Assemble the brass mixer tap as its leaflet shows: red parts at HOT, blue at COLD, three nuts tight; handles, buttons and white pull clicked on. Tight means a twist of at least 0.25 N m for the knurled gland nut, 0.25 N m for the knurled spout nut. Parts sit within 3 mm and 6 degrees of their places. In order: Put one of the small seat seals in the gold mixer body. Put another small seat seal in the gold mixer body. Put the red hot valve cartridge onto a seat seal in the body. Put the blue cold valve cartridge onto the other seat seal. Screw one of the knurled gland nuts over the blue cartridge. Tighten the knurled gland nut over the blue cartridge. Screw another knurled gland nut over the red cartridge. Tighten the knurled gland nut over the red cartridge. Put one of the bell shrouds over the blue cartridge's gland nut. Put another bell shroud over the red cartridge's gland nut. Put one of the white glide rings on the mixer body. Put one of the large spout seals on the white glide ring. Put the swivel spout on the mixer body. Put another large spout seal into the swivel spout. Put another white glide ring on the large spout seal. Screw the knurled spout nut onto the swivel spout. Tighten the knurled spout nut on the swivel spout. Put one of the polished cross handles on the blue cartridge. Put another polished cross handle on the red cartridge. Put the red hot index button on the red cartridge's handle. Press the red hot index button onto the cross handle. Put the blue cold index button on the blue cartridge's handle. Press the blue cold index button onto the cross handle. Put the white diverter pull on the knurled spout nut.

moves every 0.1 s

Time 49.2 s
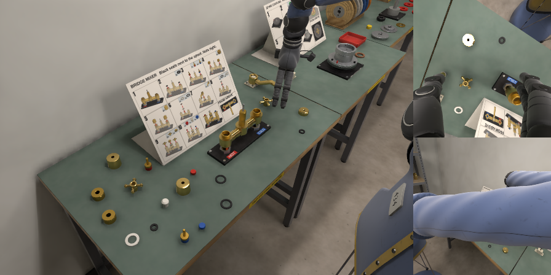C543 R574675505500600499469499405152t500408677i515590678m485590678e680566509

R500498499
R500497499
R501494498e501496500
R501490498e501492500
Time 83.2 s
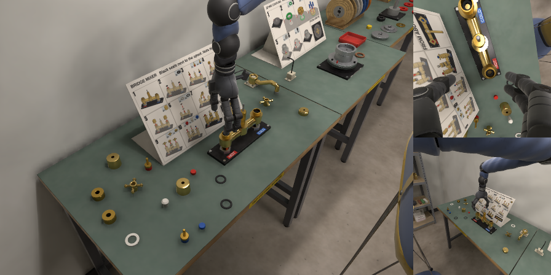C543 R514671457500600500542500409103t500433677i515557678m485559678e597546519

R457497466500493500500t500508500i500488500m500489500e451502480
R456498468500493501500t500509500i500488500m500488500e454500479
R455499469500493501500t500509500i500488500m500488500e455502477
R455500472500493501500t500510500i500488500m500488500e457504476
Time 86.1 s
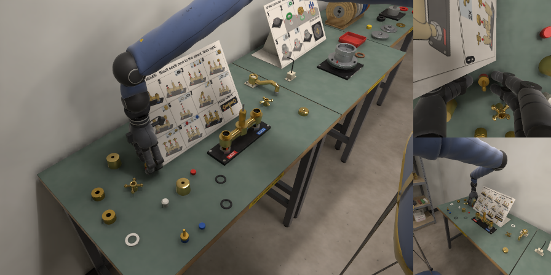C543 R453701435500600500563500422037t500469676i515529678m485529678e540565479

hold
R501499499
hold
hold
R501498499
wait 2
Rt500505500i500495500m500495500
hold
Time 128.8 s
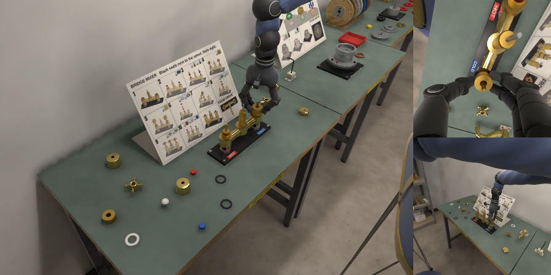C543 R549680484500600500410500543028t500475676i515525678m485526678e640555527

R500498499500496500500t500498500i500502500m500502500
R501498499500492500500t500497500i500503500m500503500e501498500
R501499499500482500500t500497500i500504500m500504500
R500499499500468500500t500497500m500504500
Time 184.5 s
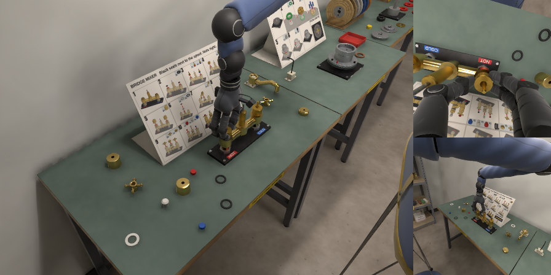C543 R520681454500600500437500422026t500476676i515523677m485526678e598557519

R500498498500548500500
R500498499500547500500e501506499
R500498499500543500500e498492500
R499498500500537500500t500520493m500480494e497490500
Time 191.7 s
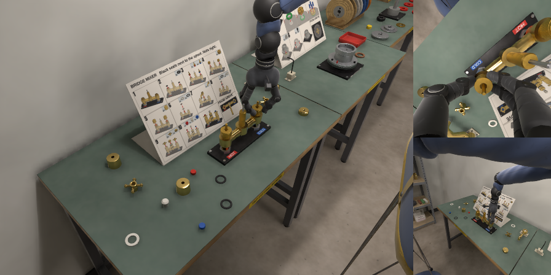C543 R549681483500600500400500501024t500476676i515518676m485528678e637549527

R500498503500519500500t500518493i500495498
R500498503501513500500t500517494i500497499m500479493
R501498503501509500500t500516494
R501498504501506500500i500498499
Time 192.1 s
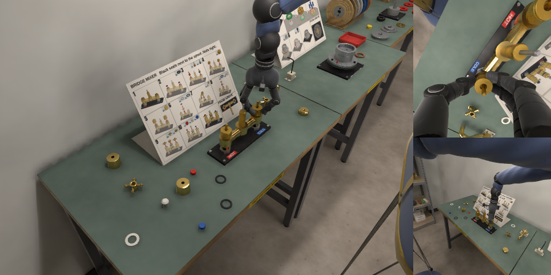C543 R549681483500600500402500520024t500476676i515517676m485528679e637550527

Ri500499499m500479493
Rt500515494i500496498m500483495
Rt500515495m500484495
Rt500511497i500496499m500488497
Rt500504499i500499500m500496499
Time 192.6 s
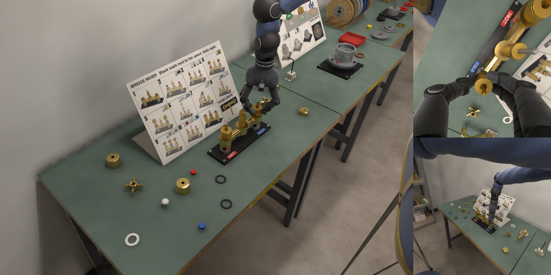C543 R549681483500600500402500522024t500476676i515517676m485528679e638550527

Rt500499500i500501500m500501500
Rt500498500i500501500m500502500
Rt500497499i500501499m500503500
Rt500497499i500502499m500505500
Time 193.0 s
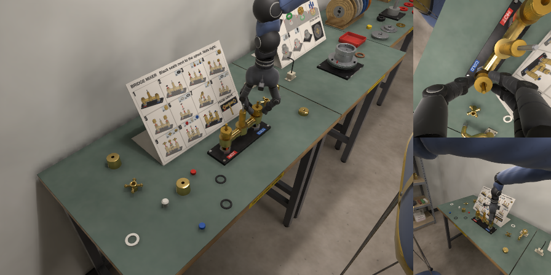C543 R549681484500600500403500523031t500473676i515522677m485530679e638550527

Rt500488500i500515500m500511500
Rt500486501i500520501
R501498499500500500500t500489501i500521501m500506500
Ri500508500m500502499
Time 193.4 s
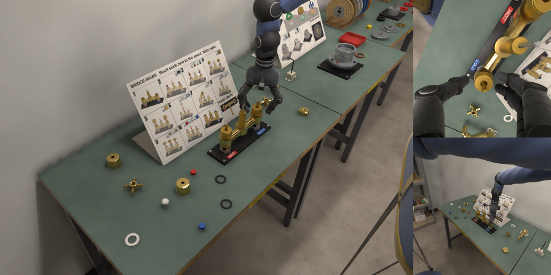C543 R549681485500600500403500523058t500460677i515540678m485540679e638550527

R500497498i500500501
R500487498i500496500
R500475498
R499464497i500499500e506483501
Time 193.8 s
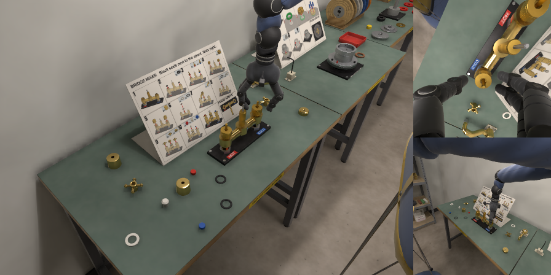C543 R549676484499600500403499523059t500459677i515540678m485540678e639548527

R497458494500499500500
R490457487500498499500
R483462479500498499500e480484499
R473472470500497499500e462475497
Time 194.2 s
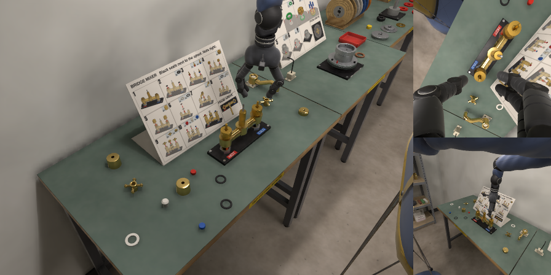C543 R545658480499600500402499521059t500459677i515540678m485540678e636540527

R467482463500496499500e449477494
R465492459500496499500e446490492
R465500458500496500500e447499490
R465507458499496500500e446503487
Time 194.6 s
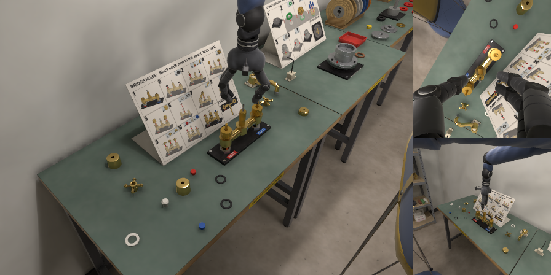C543 R530655463500600501401500515059t500459677i515540678m485540678e612533523

R465510459499495500500e448506486
R466513460500495501500e450511484
R466515460500496501500e451512482
R467517460500496501500e452512480
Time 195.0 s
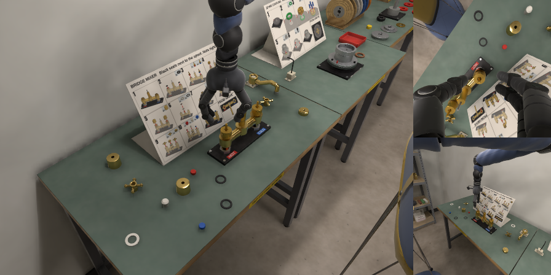C543 R515661446501600500400501509059t500459677i515540678m485540678e587537515

R467518461500495501500
R467521462500495501500
R468523463500496501500e459520476
R469523464500497501500
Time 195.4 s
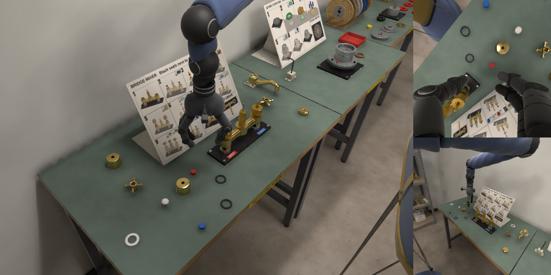C543 R500670429500600500400500502059t500459677i515540678m485540678e566543504

R470526464500497501500e462521472
R472528466500497501500e465520472
R475530470500498501500
R483528479500499501500
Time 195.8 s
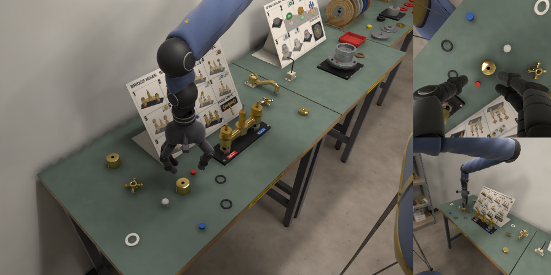C543 R489682416501600500400501498059t500459677i515540678m485540678e549552490

R491521488
R497511495
hold
hold
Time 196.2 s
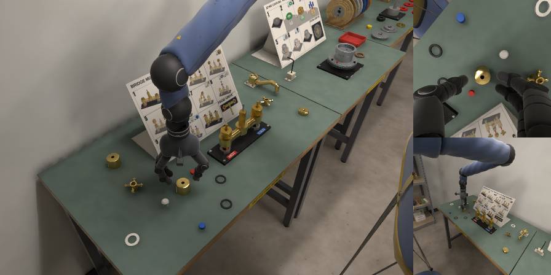C543 R485690412500600500400500497059t500459677i515540678m485540678e547557487

hold
R500510499
R501521500
R501523500e499514497
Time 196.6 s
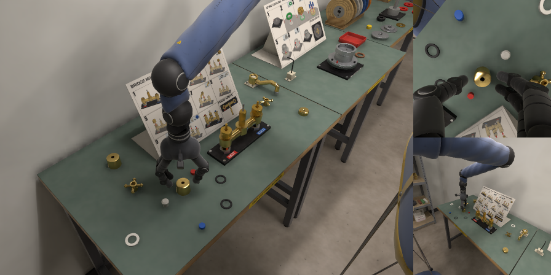C543 R485693412500600500400500497059t500459677i515540678m485540678e547560487

R501518499
R501510498
R501502499
hold
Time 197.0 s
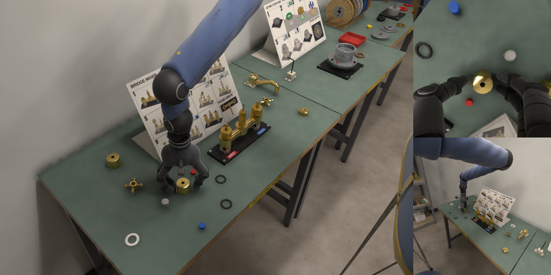C543 R485700412500600500400500497059t500459677i515540678m485540678e546563486

hold
Rt500504500i500496500m500496500
Rt500512500i500488500m500488500
Rt500512500i500488500
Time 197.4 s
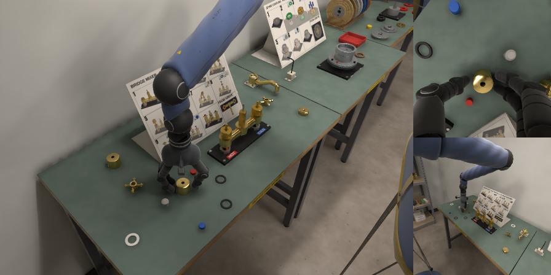C543 R485700412500600500400500497046t500465677i515534678m485534678e546563486

Rt500503500i500498500m500498500
Rt500511497i500492498m500492498
Rt500517494i500488496m500487496
R500498498t500520494i500485496m500484496
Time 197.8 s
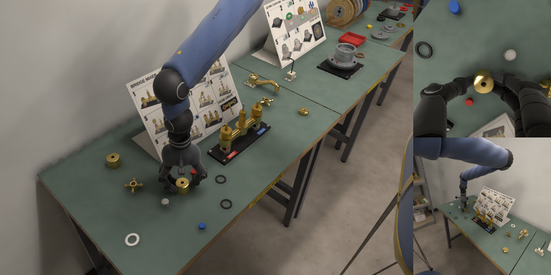C543 R485700412500600500400500497036t500471676i515529677m485530677e546563486

R500491498t500517495
R501482499t500516495
R503471501t500515495i500488497m500487497
R505462503t500514496i500489498m500488497e506475509
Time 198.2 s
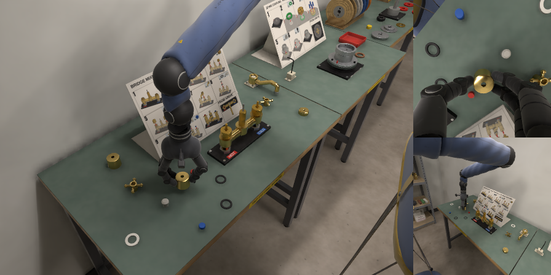C543 R486691413499600500400499497035t500471676i515529677m485530678e547559488

R510456508500499500500t500513496i500490498
R514453514t500512496m500489497
R520456521500499499500
R524461526500499499500t500511497i500491498m500490498
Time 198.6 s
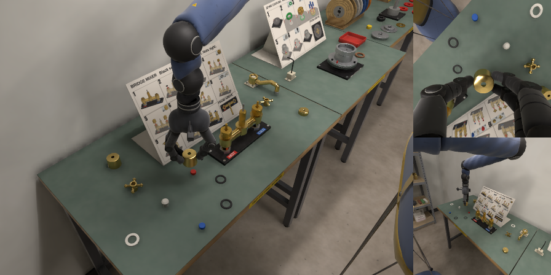C543 R493672421499600500400499496035t500471676i515529678m485530678e556546496

R527466529500499499500e535475526
R529469531500498499500e538476525
R531473533t500510497i500492498e542482525
R533478534500499499500m500491498e546487525
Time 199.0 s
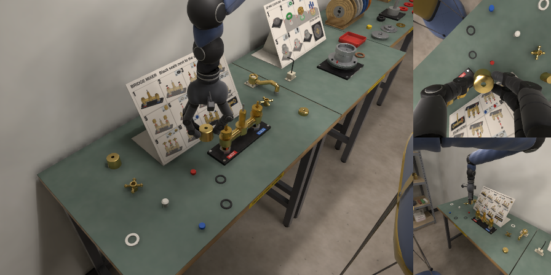C543 R503661433499600500400499494036t500471676i515529678m485530678e573536508

R533479535500499499500t500509497e548487524
R534482536500498499500i500493498e549490522
R535485537m500492498e551493520
R535487537501499499500e551495518
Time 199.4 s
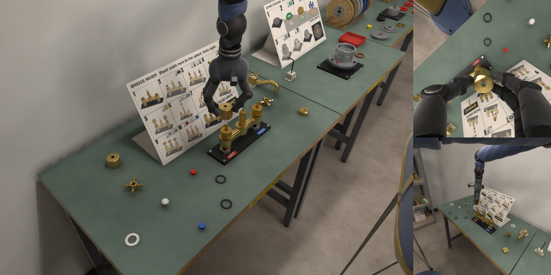C543 R520653452499600500400499492036t500471676i515529678m485530678e595531518

R535490537501499499500e553499517
R534492538e555500515
R535496538500499499500e555501512
R536500537e555505510
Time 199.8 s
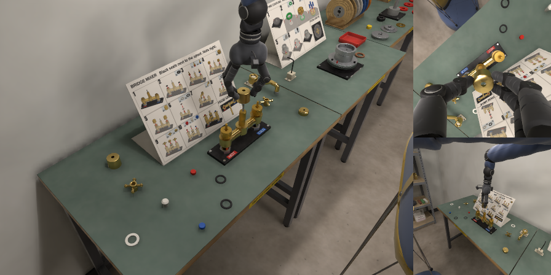C543 R535650469500600499401500490036t500471676i515529678m485530678e619531524

R534505536501499500500e553508508
R532512534501499500500e547512505
R525520526e534514503
R517526517e521514502
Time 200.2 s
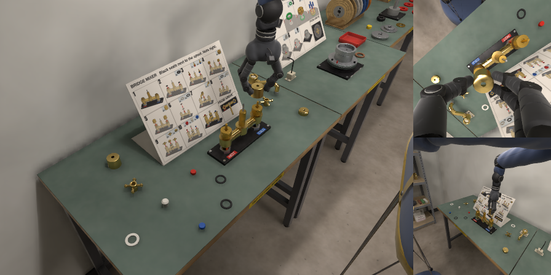C543 R547658483500600499401500489036t500471676i515529678m485530678e638535527

R508526508e507512501
R503524502
R501520499
R501516499
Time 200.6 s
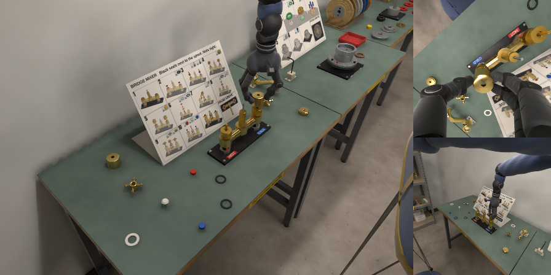C543 R549669485500600500401500489036t500471676i515529678m485530678e639540527

R501508499
hold
R500498498
Rt500510497i500492498m500491497
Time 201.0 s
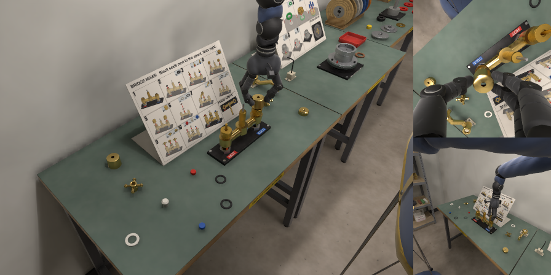C543 R549670485500600500401500489036t500471676i515529678m485530678e639541527

hold
R500499498
R500501498
R501503498
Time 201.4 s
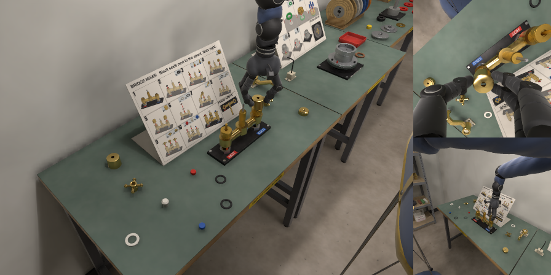C543 R549671485500600500401500489036t500471676i515529678m485530678e638541527

R501504499
R501504499
R500505498
R500508498
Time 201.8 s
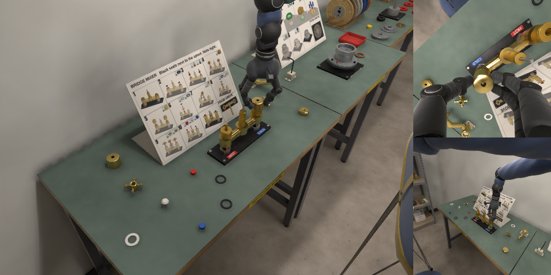C543 R549674485500600500401500489036t500471676i515529678m485530678e638542527

R501510498
R501509499
R500508499
R500506499e498501501
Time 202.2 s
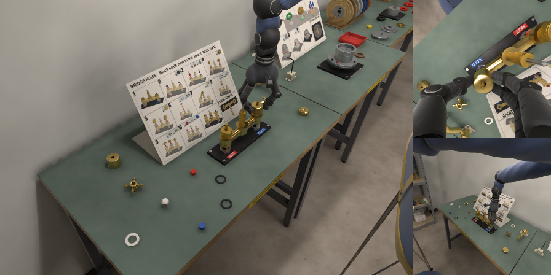C543 R549679485500600500401500489036t500471676i515529678m485530678e637545527

R501504498
R501502498
hold
hold
Rt500506499i500496499m500495499
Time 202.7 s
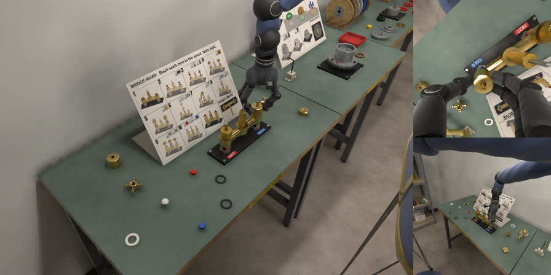C543 R549680485500600500401500489037t500470676i515529678m485530677e636545527

Rt500499500i500499500m500499500
Rt500498500i500502500m500501500
Rt500497500i500503500m500503500
Rt500497500i500504500m500504500
Rt500492500i500509500m500509500
Rt500492500
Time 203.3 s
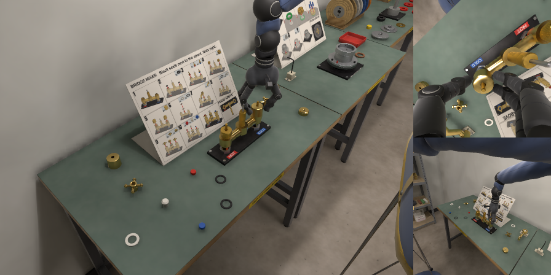C543 R549680485500600500401500489046t500465676i515533678m485534678e636545527

Ri500507500
Rt500497500
hold
R500493499
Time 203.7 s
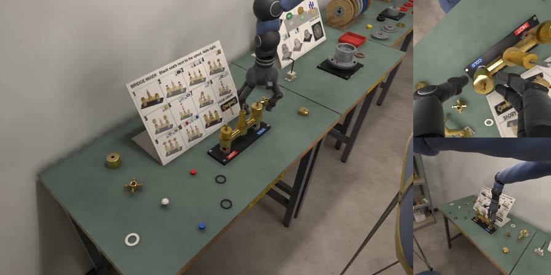C543 R549680485500600500401500489058t500459676i515540678m485540678e636545527

R500482499
R500471498
R500465497
R495461493e500485499
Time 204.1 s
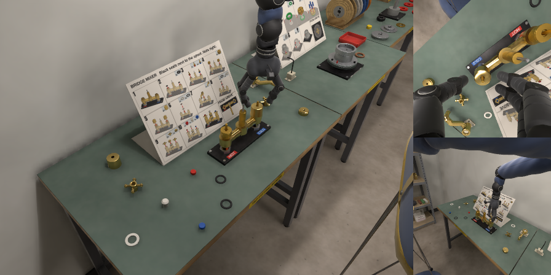C543 R549670484499600500401499489058t500459676i515540678m485540678e639541527

R487458489e489481498
R478461483500499499500e479483498
R468469477e466485497
R462479473e454488494
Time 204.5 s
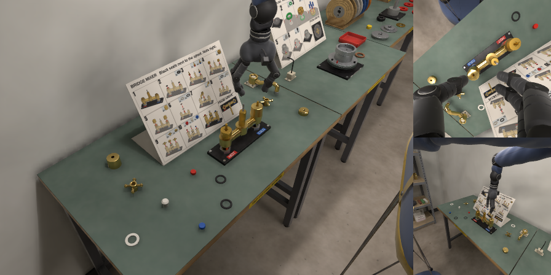C543 R540654478499600500401499488058t500459676i515540678m485540678e630533526

R458486472e450490492
R456492472500499500500
R455496473
R455500475
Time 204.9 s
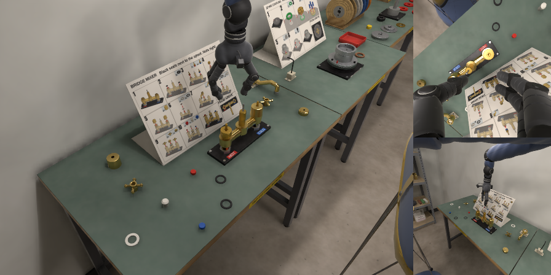C543 R520650466500600500401500487058t500459676i515540678m485540678e606530521

R455503476e452502485
R454505476e453501483
R453506478500499501500
R454508479
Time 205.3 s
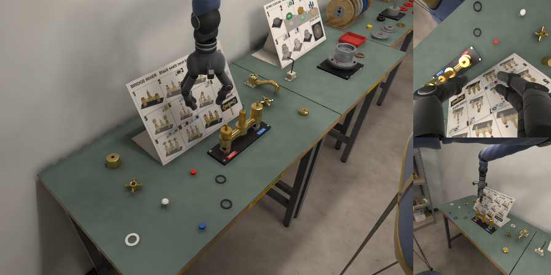C543 R500653457501600500401501487058t500459676i515540678m485540678e584530513

R454509480
R454511481e458509477
R453512482500499501500
R453513483
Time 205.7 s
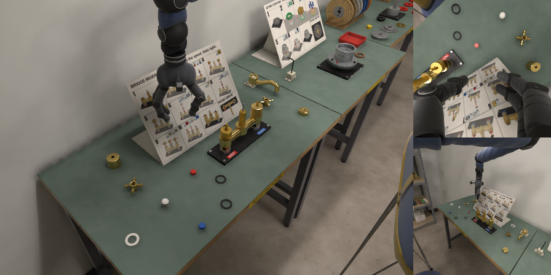C543 R479658448501600500401501486058t500459676i515540678m485540678e565534502

R453514485
R454515486501499501500
R454516487e463513469
R453517488e464515468
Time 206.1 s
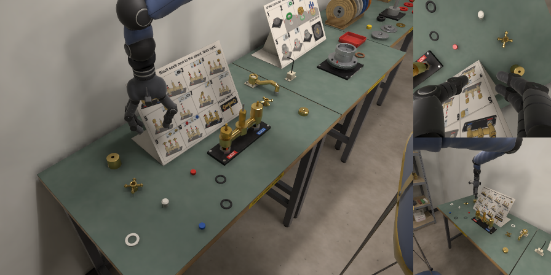C543 R461664443501600500401501485058t500459676i515540678m485540678e548540489

R453519490
R455521492e465519463
R456523494e467520460
R458526497e469524459
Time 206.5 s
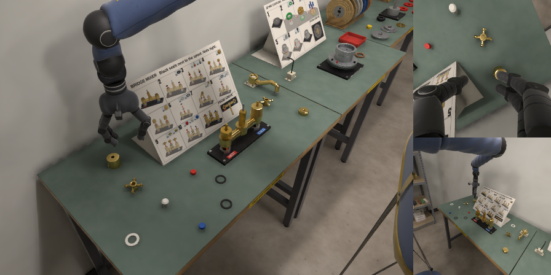C543 R438675438501600500401501485058t500459676i515540678m485540678e532547472

R462530499501499502500
R471529502
R482523504
R491515505
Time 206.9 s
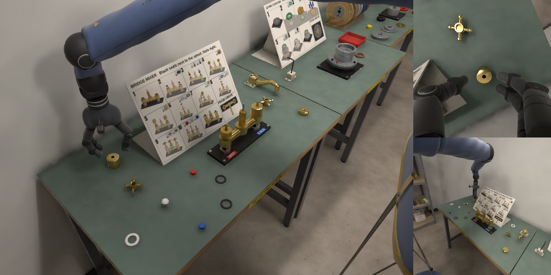C543 R424687438501600500401501484058t500459676i515540678m485540678e523557458

hold
hold
R501498499
R501499499
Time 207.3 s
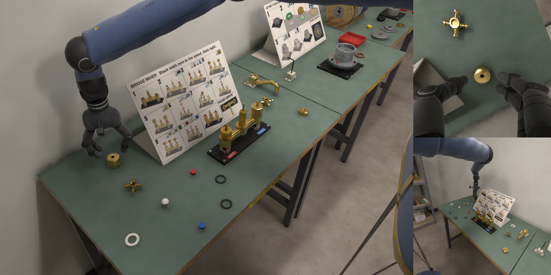C543 R423689439500600500401500484058t500459676i515540678m485540678e523559457

hold
hold
R502499500
hold
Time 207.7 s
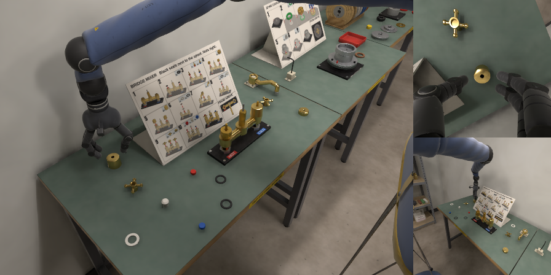C543 R423689439500600500401500484058t500459676i515540678m485540678e523559457

hold
hold
R501509498
R501520497
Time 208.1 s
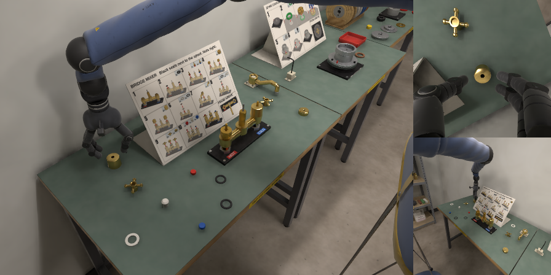C543 R424691439500600500401500484058t500459676i515540678m485540678e523560457

R501523497
R500519498
R500510499
R502502498
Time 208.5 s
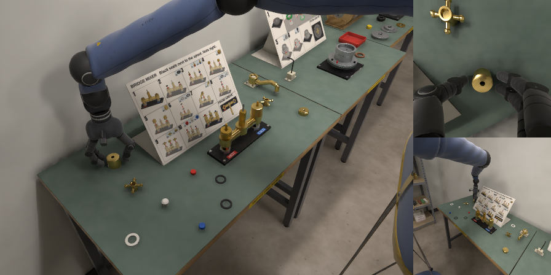C543 R423700439500600500401500484058t500459676i515540678m485540678e522566454

hold
hold
hold
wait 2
R501498498
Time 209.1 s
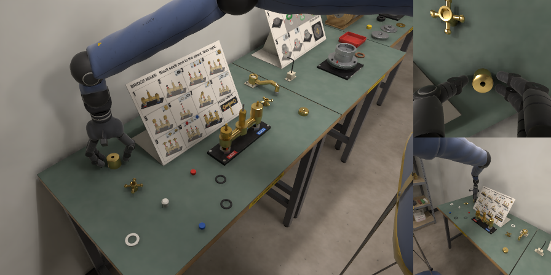C543 R424699439500600500401500484058t500459676i515540678m485540678e523566454

R501498498
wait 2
Rt500508500i500492500m500492500
Rt500512500i500488500m500489500
Rm500489500
